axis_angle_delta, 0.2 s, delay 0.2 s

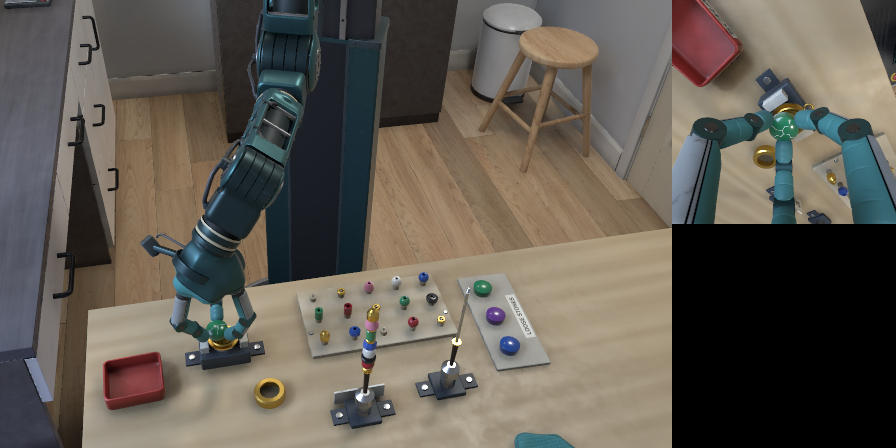R 485 -23 69, 0 0 -100, -74 67 0, 25, tips 0 -21 152, 18 10 152, -18 10 152. Base. Camera 1094 245 835, -74 -13 -66, -19 98 3

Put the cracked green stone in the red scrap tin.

position: 5.0 -5.7 1.0; rotation: 0.67 0.69 -0.28 0.1; gripper: 1.0; thumb: 0.0 0.5 -0.2; index: -0.7 -0.4 -0.3; middle: 0.7 -0.4 -0.3
base: 0.0 0.0 0.0
